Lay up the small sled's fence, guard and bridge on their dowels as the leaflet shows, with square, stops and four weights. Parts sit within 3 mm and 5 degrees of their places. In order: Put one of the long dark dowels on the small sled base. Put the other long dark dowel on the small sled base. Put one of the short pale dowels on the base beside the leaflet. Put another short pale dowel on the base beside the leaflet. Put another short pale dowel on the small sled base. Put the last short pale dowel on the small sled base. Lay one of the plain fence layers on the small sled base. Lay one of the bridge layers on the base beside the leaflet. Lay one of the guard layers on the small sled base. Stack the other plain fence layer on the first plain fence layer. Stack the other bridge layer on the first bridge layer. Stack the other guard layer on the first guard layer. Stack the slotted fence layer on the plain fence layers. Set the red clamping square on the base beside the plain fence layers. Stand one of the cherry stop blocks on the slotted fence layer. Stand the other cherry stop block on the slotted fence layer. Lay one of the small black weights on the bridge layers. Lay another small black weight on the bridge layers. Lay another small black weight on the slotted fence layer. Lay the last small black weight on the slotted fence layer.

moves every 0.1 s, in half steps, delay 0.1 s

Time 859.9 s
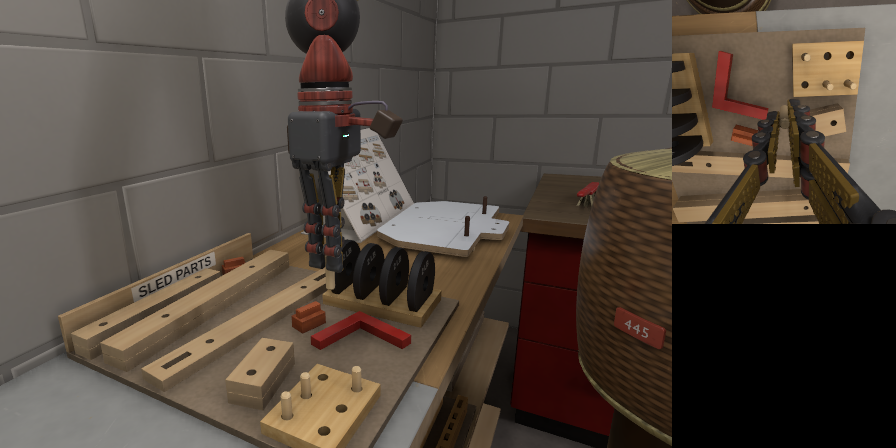C517 R500543388500600500451499413009e569394386

R538492610
R538502610
R538506608
R538506608
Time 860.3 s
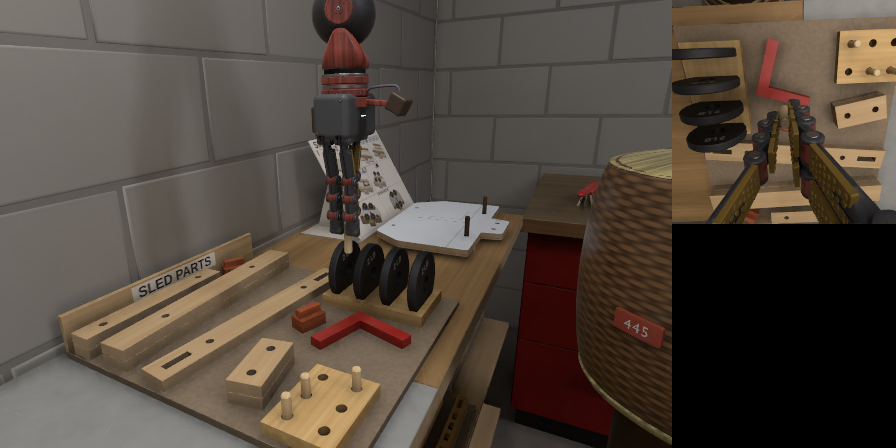C517 R507542407500600499451499413009e572392397

R538506608
R538506608
R538506608
R538506608
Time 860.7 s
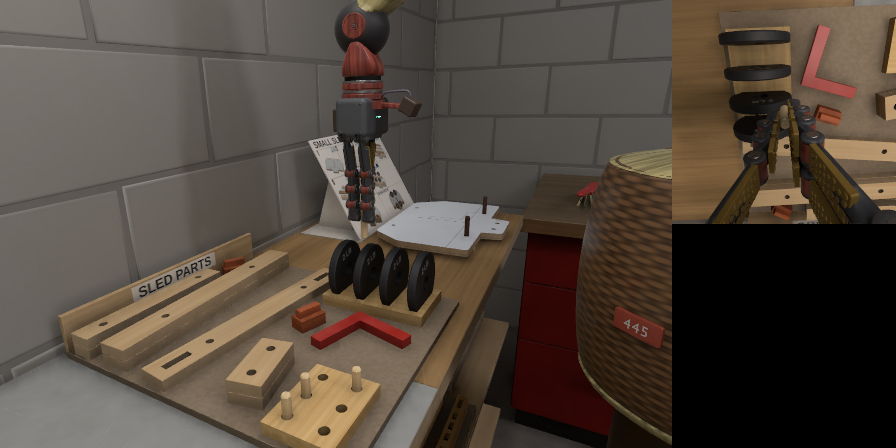C517 R515544432500600499451499413009e575393408

R538508610
R538508610
R538506608
R538506608
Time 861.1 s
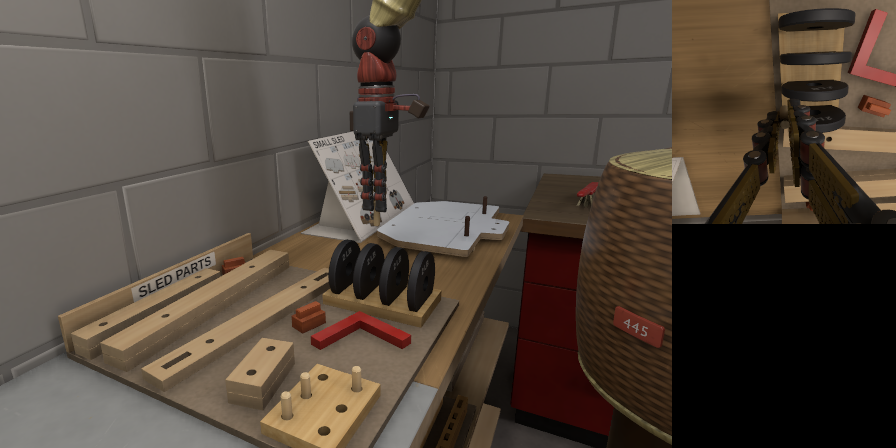C517 R521546452500600499451499413009e577396419

R540506608
R538506608
R538508608
R538508608
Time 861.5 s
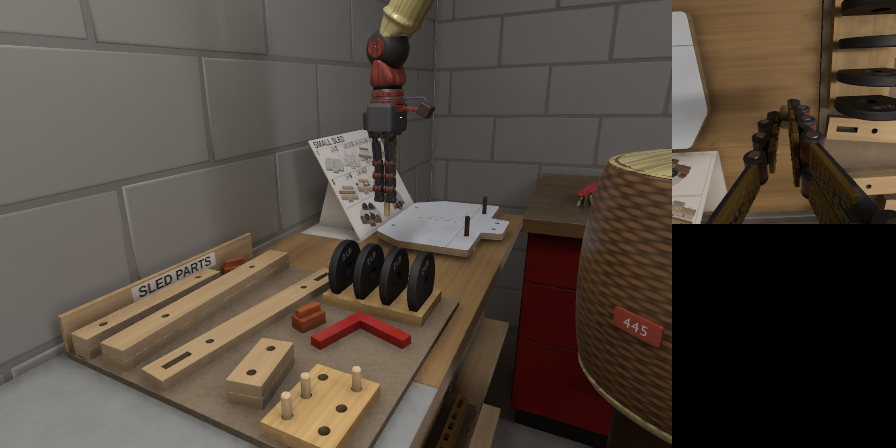C517 R529548477500600499451499413009e580400431

R538506608
R538506608
R540506608
R540506606
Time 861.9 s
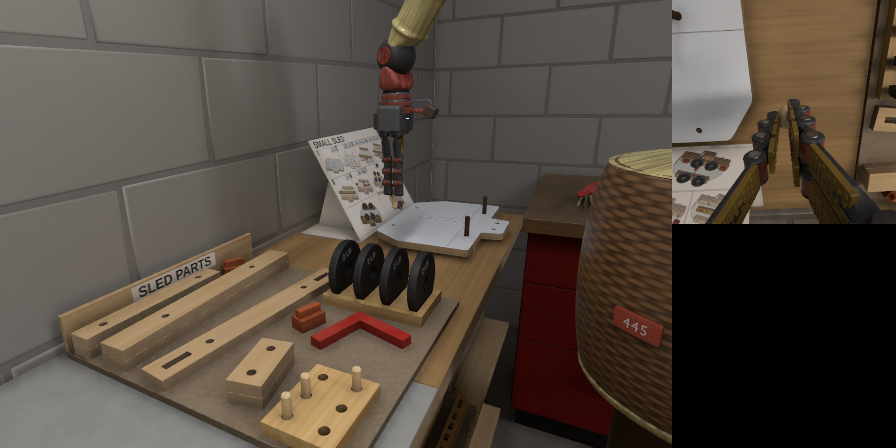C517 R536550499501600499451499413009e583406443

R538506608
R538506606
R538506606
R538506606
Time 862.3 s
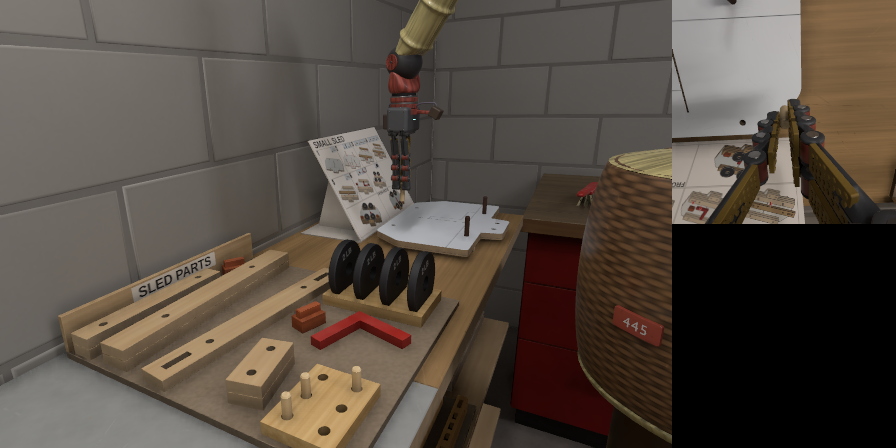C517 R544552521501600499451499413009e587413455

R538506606
R538506604
R538506604
R538506604
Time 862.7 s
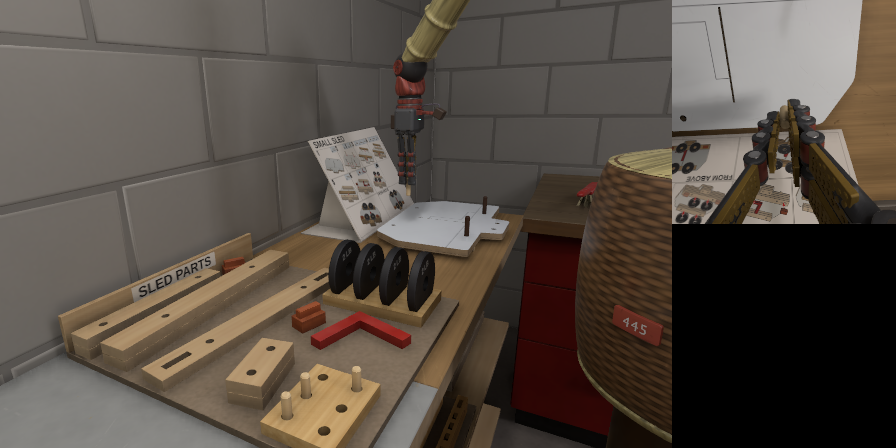C517 R550553540501600499451499413009e590424467

R538504606
R538506606
R536510604
R536516600
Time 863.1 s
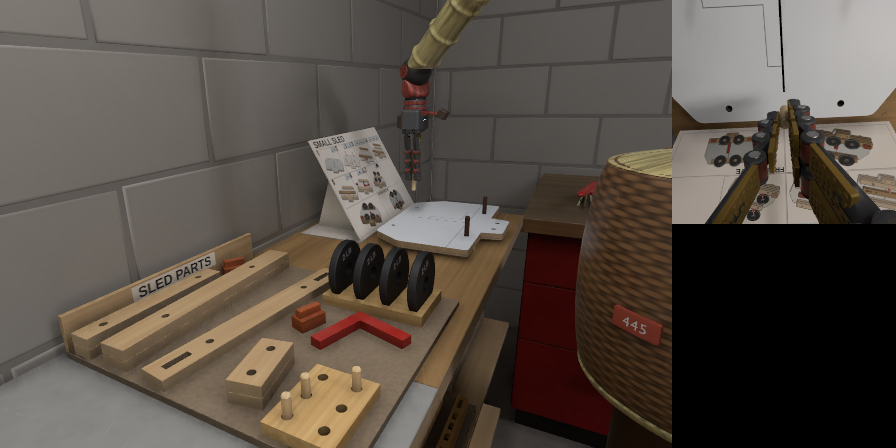C517 R557555563501600499451499413009e594440479

R533538588
R526558571
R516570541
R507562518
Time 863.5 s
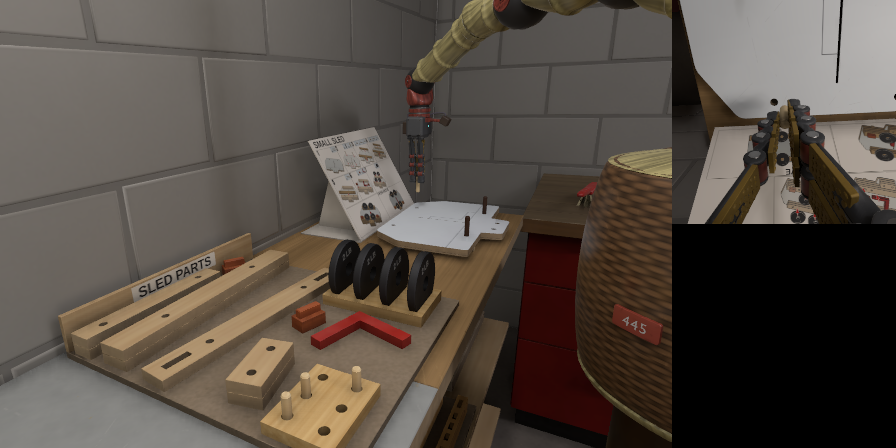C517 R563564580501600498451499413009e597464487

R502538502
R502512494
hold
hold
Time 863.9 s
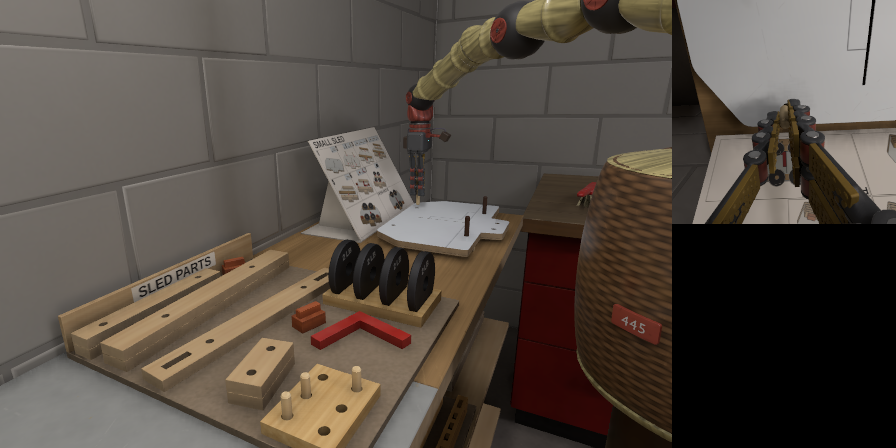C517 R563572582501600500451500413009e597468488

R502498496500498500500
hold
R502500496
R500506494
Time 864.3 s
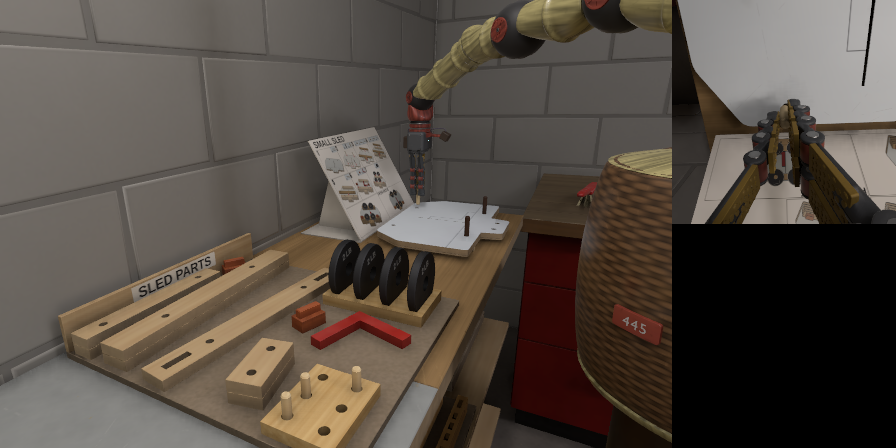C517 R563572582501600500452500412009e597469488

R498510494
R498510494
R500508496
R502508496
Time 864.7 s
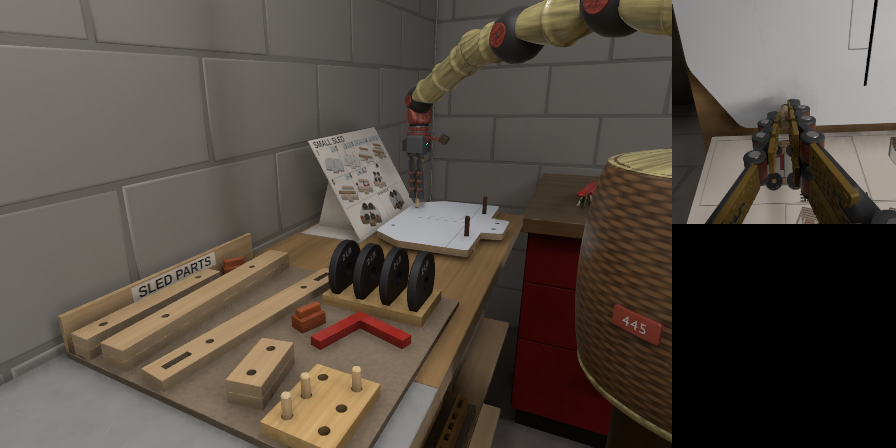C517 R563574582501600500452500412009e596472488

R502508494
hold
hold
hold
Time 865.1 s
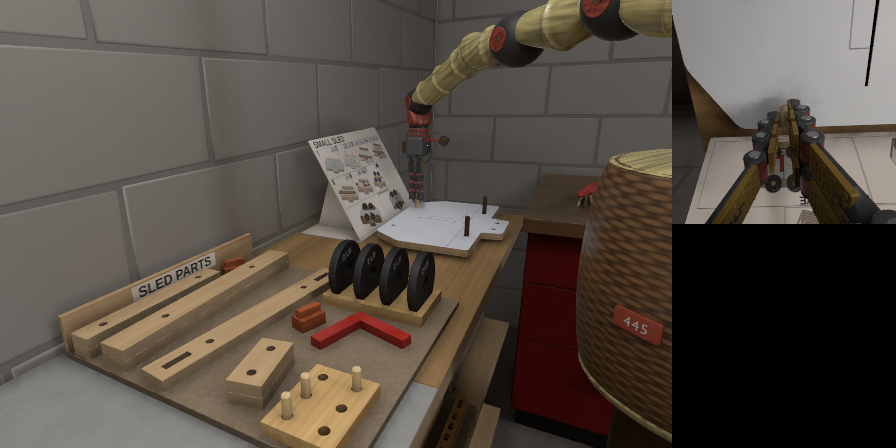C517 R563576582501600500452500412009e596474488

hold
R502502496
R502510496
R502512496
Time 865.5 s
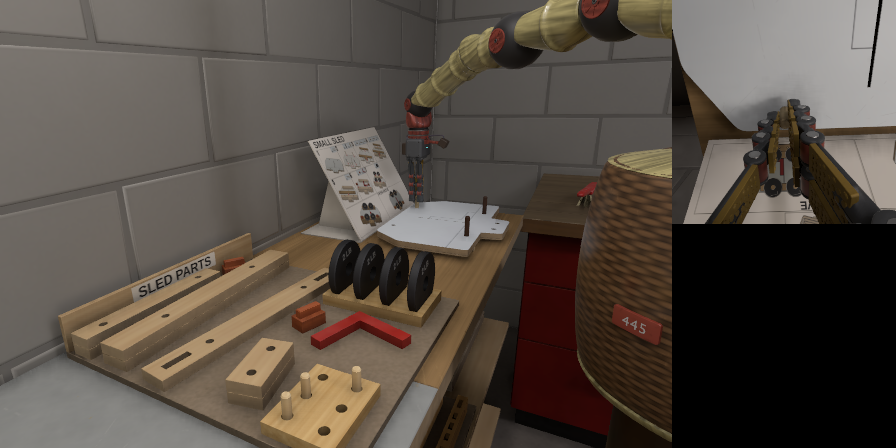C517 R563577582501600499452500412009e596476488

hold
hold
R502502496500500502516
hold
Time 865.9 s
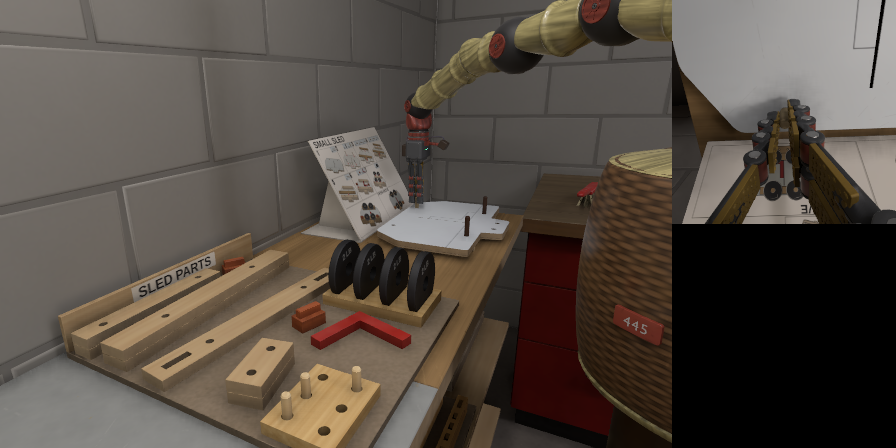C517 R563578582501600499452500412009e596477488

hold
R502502496502500500500
hold
hold
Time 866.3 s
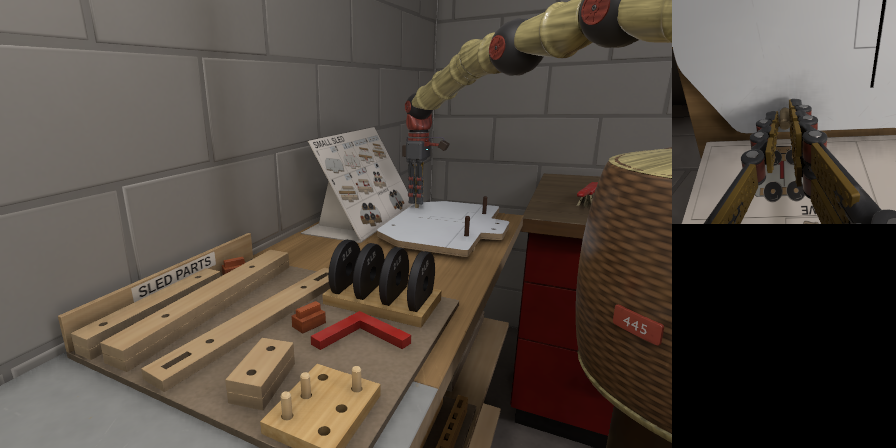C517 R562579582501600499452500412018e596477488

R504492492
hold
hold
hold
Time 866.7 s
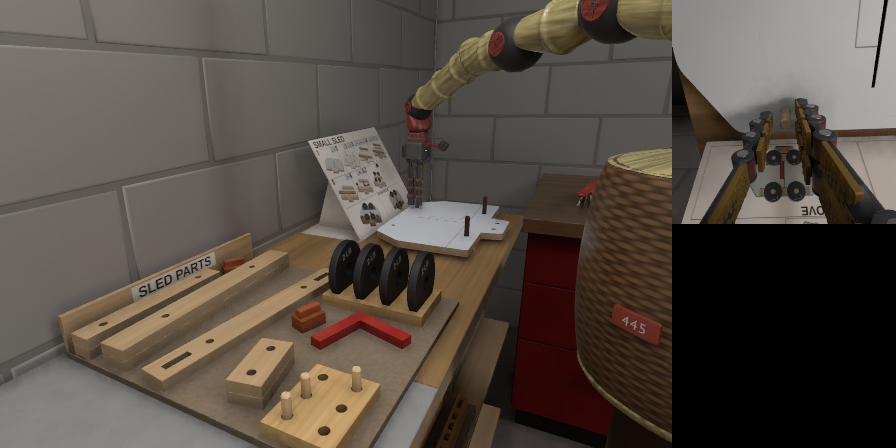C517 R562579582500600500452500412025e596475488

hold
hold
R504496494
R505496490
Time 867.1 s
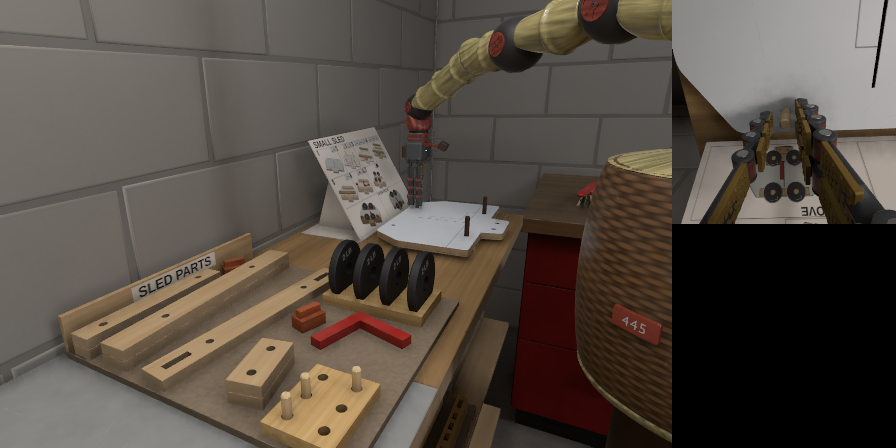C517 R563579582500600500452500412025e596475488

R505494490
hold
hold
hold
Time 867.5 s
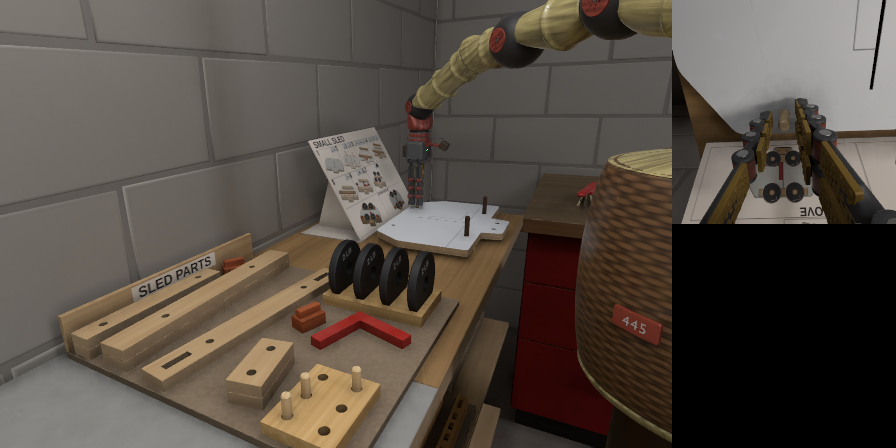C517 R563578581500600500452500412025e596474488

R502472494
R502444492
R497412484
R494404466500500500504
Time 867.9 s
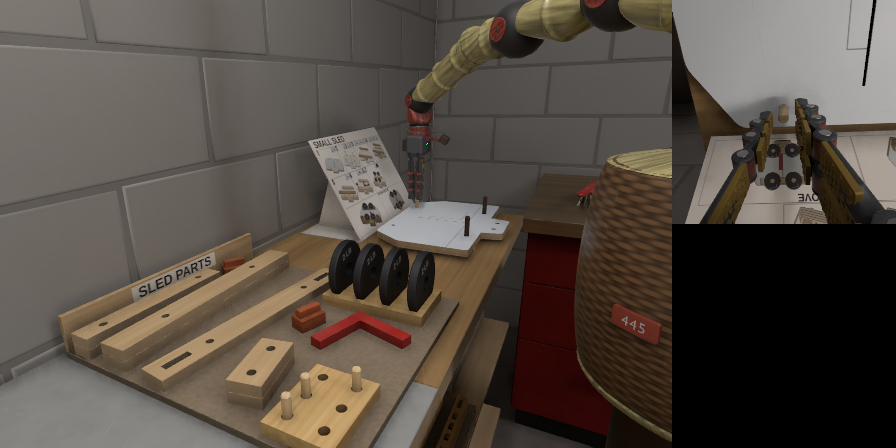C517 R563570580500600500452500412025e596463487

R483410443
R475432417
R468460400
R466480394
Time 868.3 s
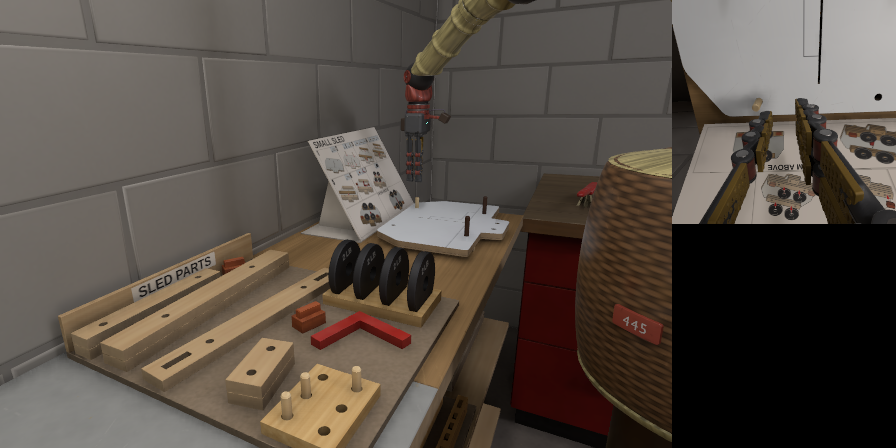C517 R558556566500600501452501412029e594438478

R464492392
R466494394
R466492392
R468492390
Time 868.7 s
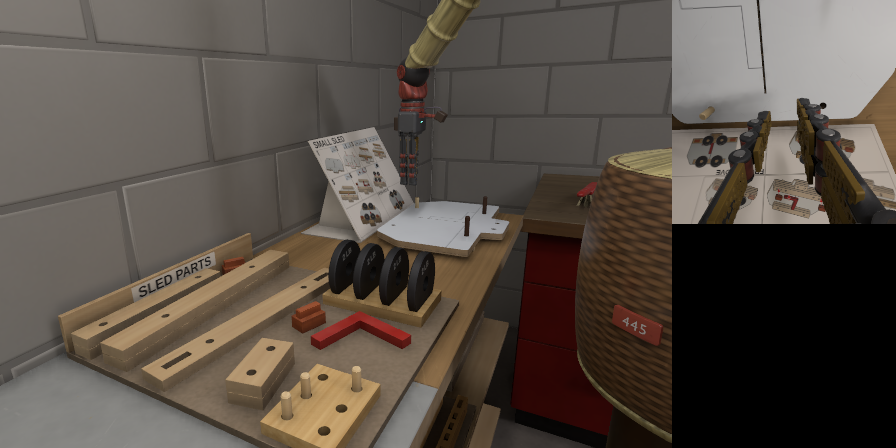C517 R550555544500600501452501412029e590424467

R468492392
R468492394
R466494392
R466494392
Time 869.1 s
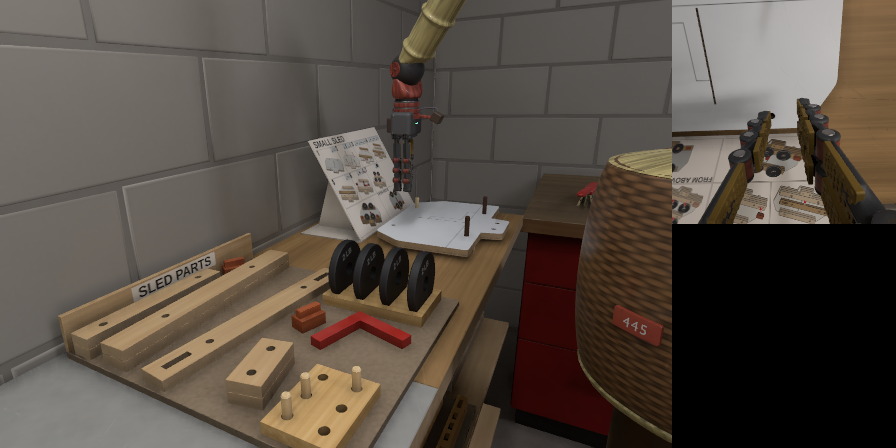C517 R542554519500600501452501412029e586415455

R468494392
R468492394
R468494392
R466494394
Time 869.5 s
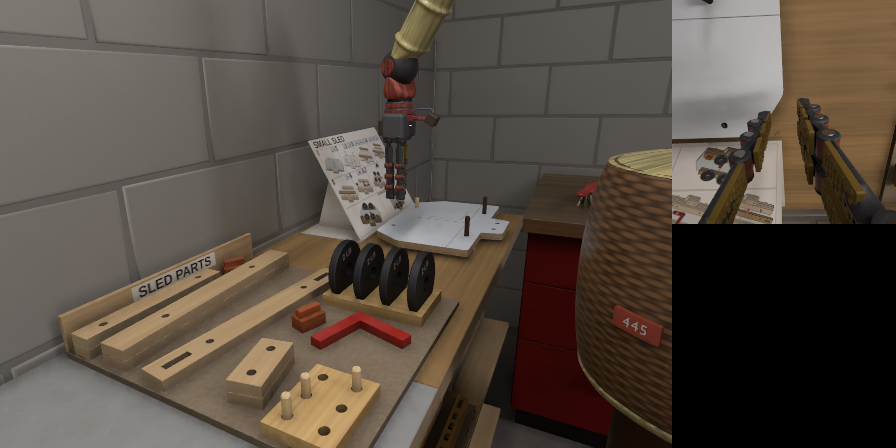C517 R535554499501600501452501412029e582408444

R466494392
R466492392
R468492392
R468494392
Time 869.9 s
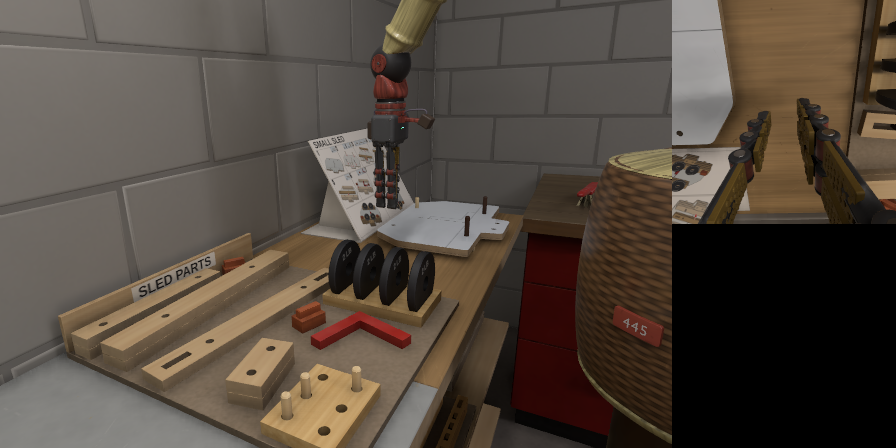C517 R527553474501600501452501412029e578403432

R468494394
R466492394
R468494392
R466494392
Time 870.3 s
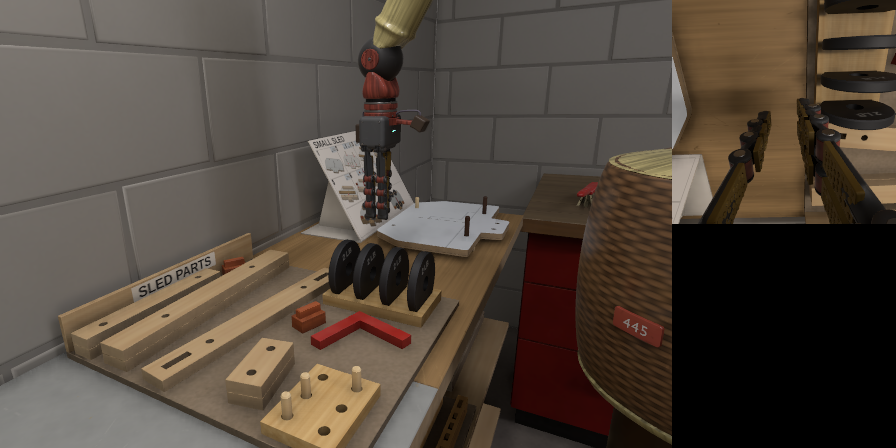C517 R520552452501600501452501412029e574400421

R466494394
R466492394
R468492392
R466492392
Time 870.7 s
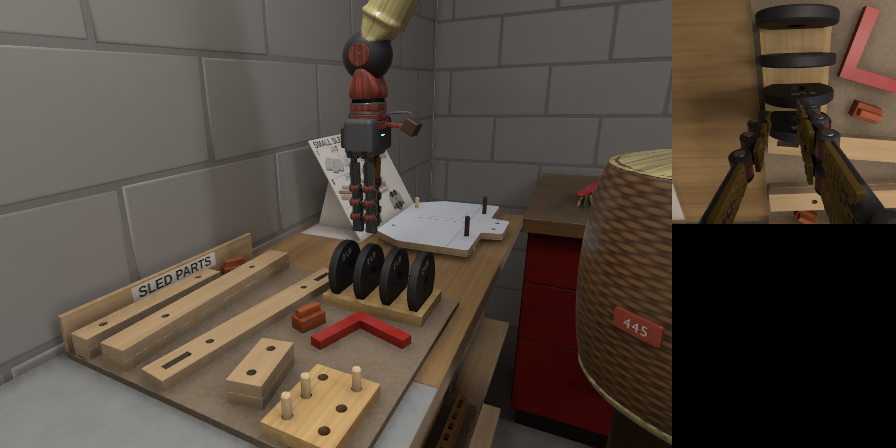C517 R513552433501600501452502412029e571398409

R466492392
R466494392
R466494392
R466494392
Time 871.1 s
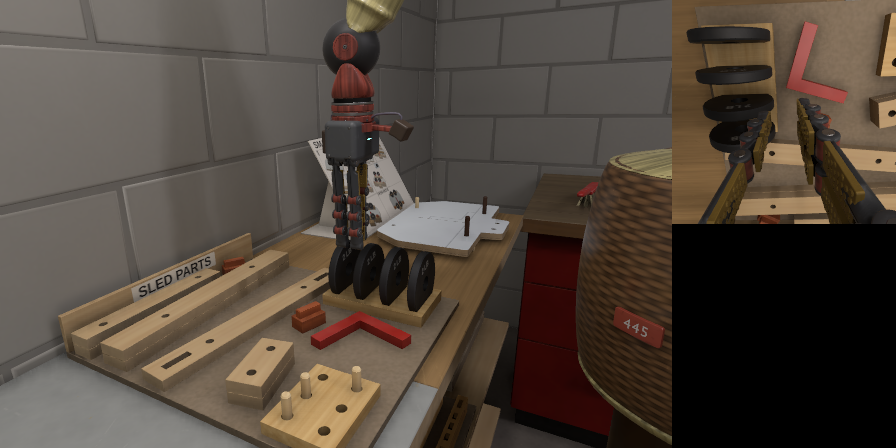C517 R505551409501600501452502412029e567398397

R466492392
R464492392
R464492392
R466494392496502500500
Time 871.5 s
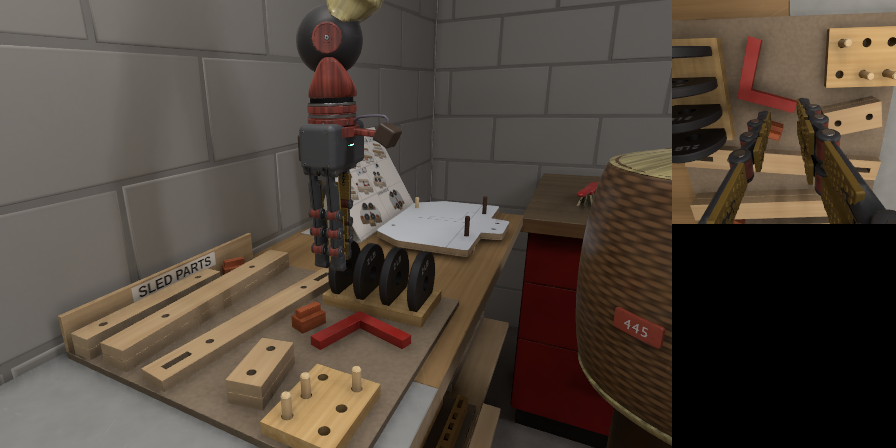C517 R499550389501600501452502412029e563399386

R466496392
R466504394
R470528406
R475552421
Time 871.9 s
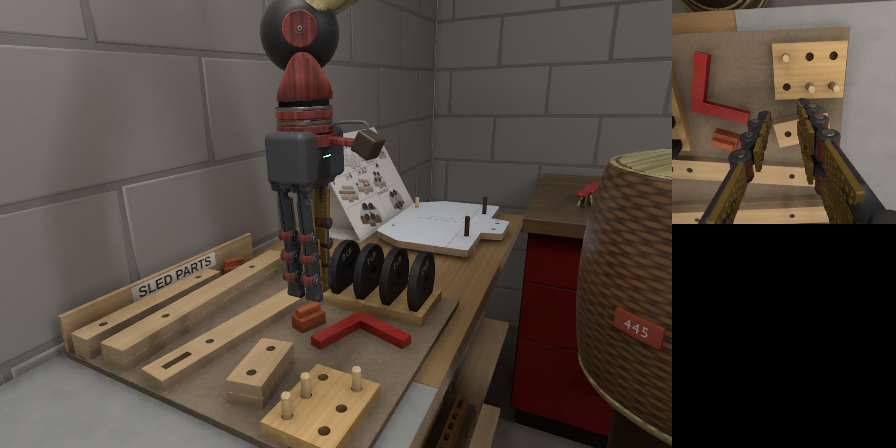C517 R491552368501600501451501413029e558403375

R485566453
R493560478
R500536498
hold
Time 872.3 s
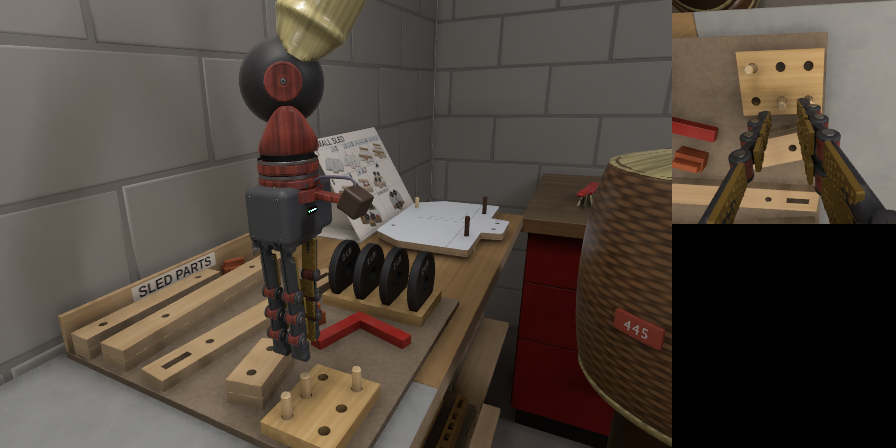C517 R489565361501600500451501413029e552412371

R502496502
hold
hold
hold
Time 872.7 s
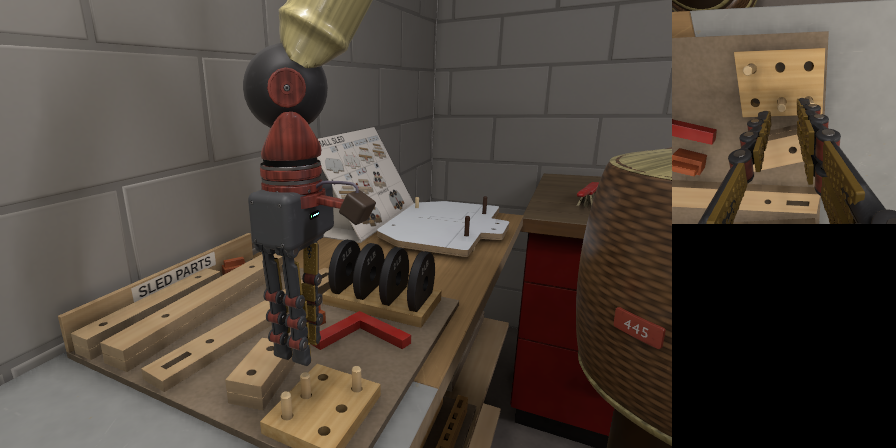C517 R489564361501600500451500413029e552412371

R500498504
R498498506
R500498506
hold
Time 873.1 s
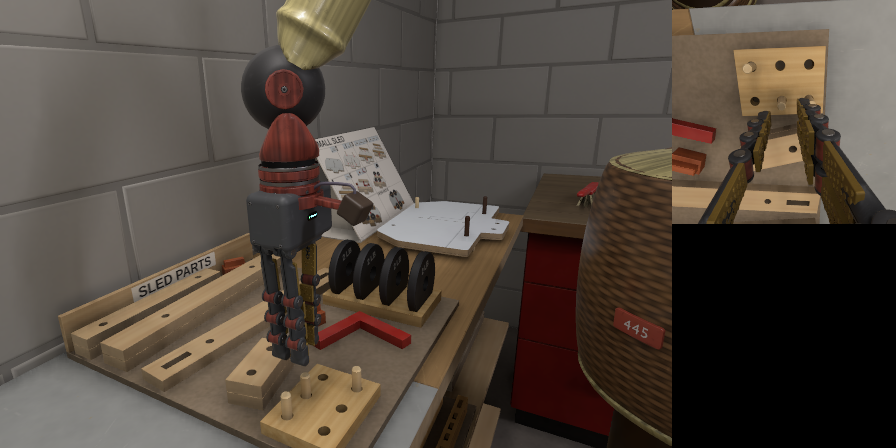C517 R489565362501600500451500413029e552412372

hold
hold
R504518502
R506536502
R508548502502500500500
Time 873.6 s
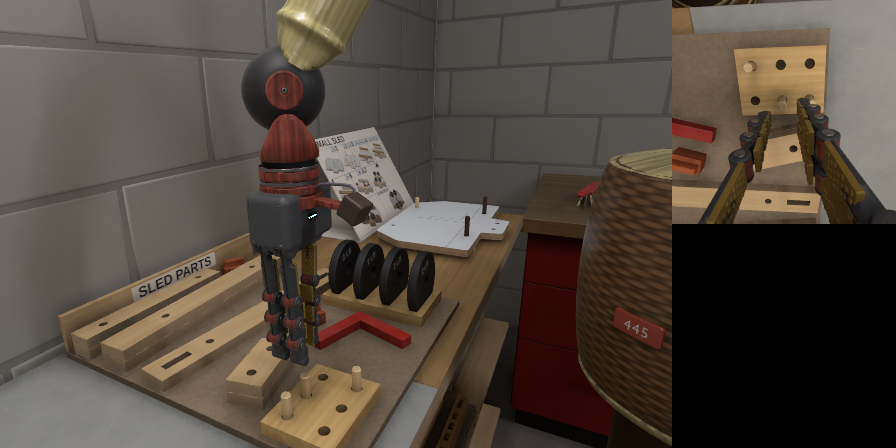C517 R489567362501600500451500413029e550415372

R504542500
R504538500
R502530502
R502516502
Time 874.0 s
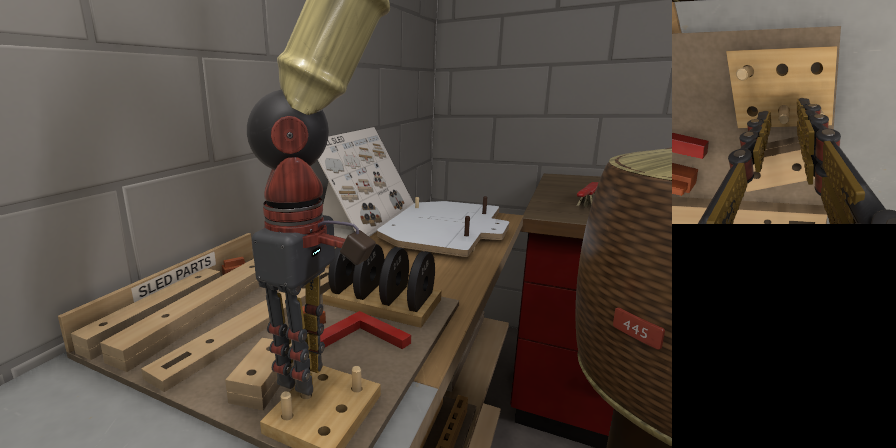C517 R489576362501600501451501413029e547421371

hold
hold
hold
hold
hold
